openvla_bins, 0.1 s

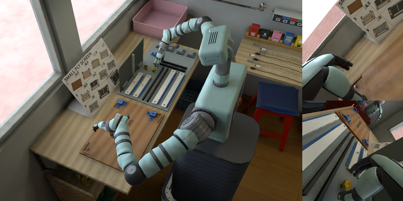R 56 -250 1960, -8 62 78, -57 61 -55, 46, tips 13 10 105, 18 68 105, 3 69 105. L -245 169 1524, -9 62 78, 91 38 -20, 81, tips 13 10 103, 18 -89 104, 3 -90 105. Base. Camera 1384, 0 -66 -75

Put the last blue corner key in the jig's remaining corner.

128 123 132 128 125 125 146 128 128 128 128 128 128 128 128 128 128 128 128 128 128 128 255 128 128 128 128 128 128 128 128 128 128 128 128
